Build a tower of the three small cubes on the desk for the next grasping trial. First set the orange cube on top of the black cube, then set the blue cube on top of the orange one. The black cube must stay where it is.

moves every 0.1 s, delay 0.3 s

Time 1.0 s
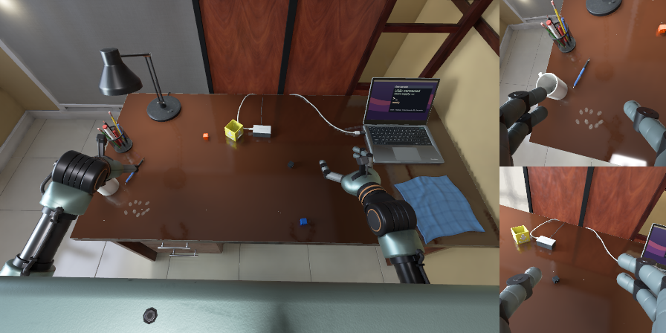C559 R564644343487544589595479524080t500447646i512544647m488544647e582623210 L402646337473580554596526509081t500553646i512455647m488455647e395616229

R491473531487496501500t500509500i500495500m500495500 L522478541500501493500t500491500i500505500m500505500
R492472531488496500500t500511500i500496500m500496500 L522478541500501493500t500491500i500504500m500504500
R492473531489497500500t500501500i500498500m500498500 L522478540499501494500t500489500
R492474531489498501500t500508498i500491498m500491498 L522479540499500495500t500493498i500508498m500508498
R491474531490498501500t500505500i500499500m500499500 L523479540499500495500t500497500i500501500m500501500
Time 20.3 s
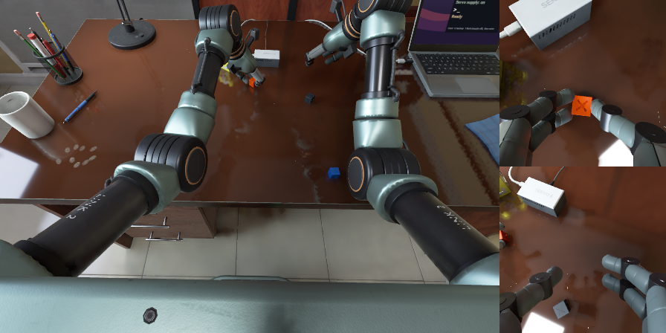C559 R546603396478585548591500542042t500469645i512529646m488529646e558595300 L500622397531589535575500434016t500516646i512483647m488482646e465588301

Lt500499500i500501500m500501500
Lt500501500i500499500m500499500
Lt500502500i500498500m500498500
Lt500503500i500497500m500496500
Lt500504500i500496500m500495500
Lt500512500i500489500m500486500
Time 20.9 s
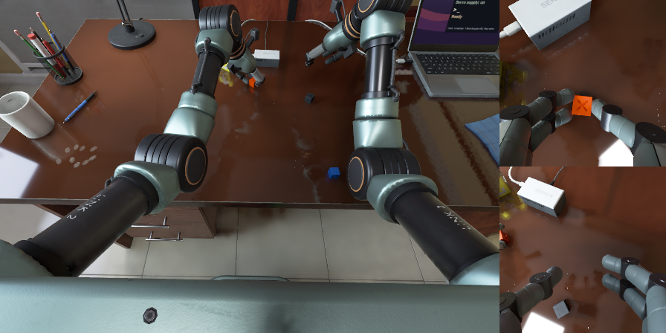C559 R546603396478585548591500542042t500469645i512529646m488529646e558595300 L500622397531589535575500434018t500518646i512483647m488482647e465588301

Lm500484500
Lm500485500
Lt500503499m500489499
L499498499m500494500
L499489499500500499500m500499500
R497499499 L497478499500500498500m500507501
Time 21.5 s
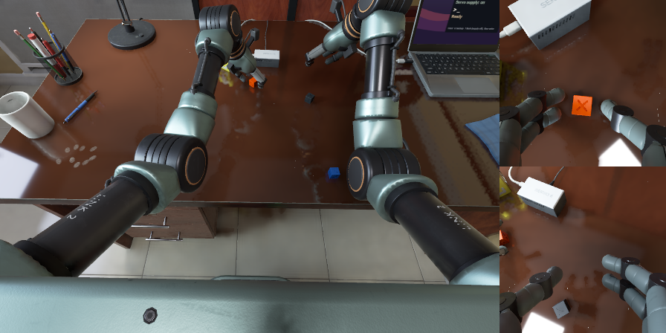C559 R546603396478585548591500542042t500469645i512529646m488529646e558595300 L500622397531589535575500434043t500530646i512472647m488467646e465588301

R486499500500497500500 L488473498500498497500m500509501
R474499502499493500500 L476473498500497496500
R462502503499491499500 L464477499500495496500m500504500
R455506502498490499500 L456482499500493498500
R453507500498489499500 L454485497501492499500
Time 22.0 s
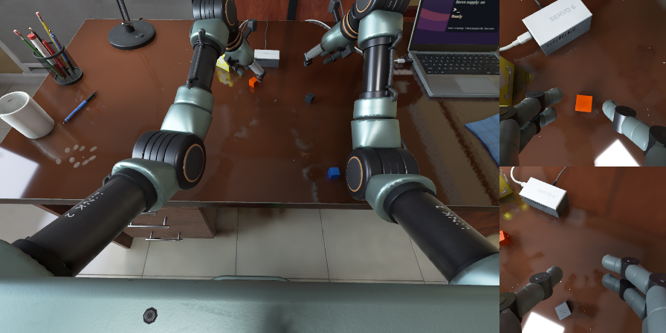C559 R543604396477585548590500543042t500469645i512529646m488529646e556595300 L498615397532588535576498435045t500530645i512471647m488466647e463587302

R453508498498488499500 L454485495502492499500
R455508497499489499500 L456486492503491499500
R459507496500491499500 L456487489503490500500
R466506496500493499500 L458490488502490501500
R475504496499494499500 L462493489502491501500
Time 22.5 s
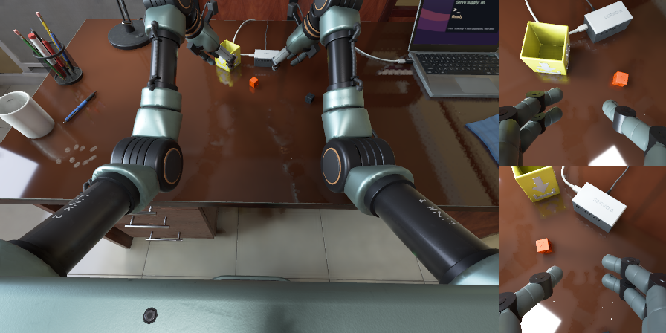C559 R517608397469587538578501562042t500469645i512529646m488529646e541589302 L472604395531585542584496446043t500530645i512471647m488470647e449594301

R487502497 L469497490502493501500
R496500498 L477500491501495501500
L488501494500497501500
hold
hold
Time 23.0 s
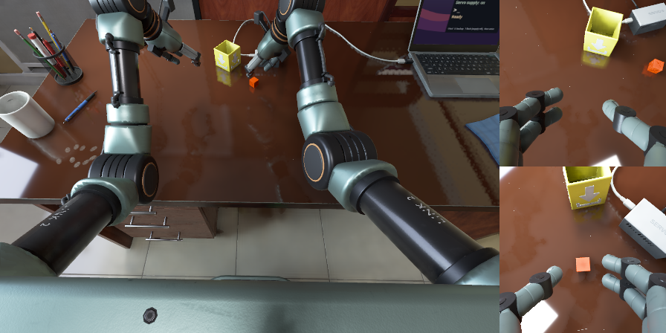C559 R503611395467588534571500570042t500469645i512529646m488529646e536586302 L452601390522583550592499461043t500530645i512471647m488470647e438600297

hold
R501499499
hold
hold
L501498499
hold
L501499499
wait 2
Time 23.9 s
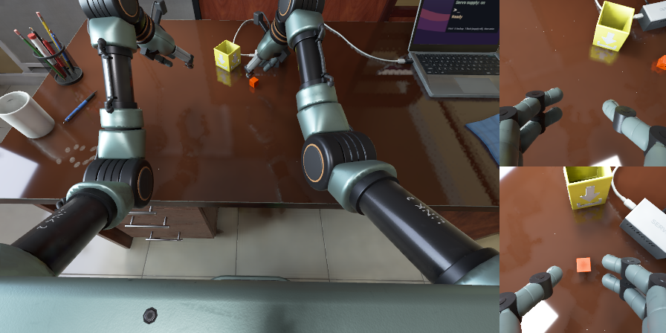C559 R503611395467588534571500570042t500469645i512529646m488529646e536586302 L450601389521584550593500462043t500530645i512471647m488470647e438601297

R497504503501499500500t500501500
R495510506501498500500t500509498i500494499m500494499
R496514504t500503500i500497500m500497500
R499515501t500507498i500495499m500495499
R501514499t500515495i500488497m500488497
R501512498t500503500i500498500m500498500
R500510498t500495502i500503501m500503501
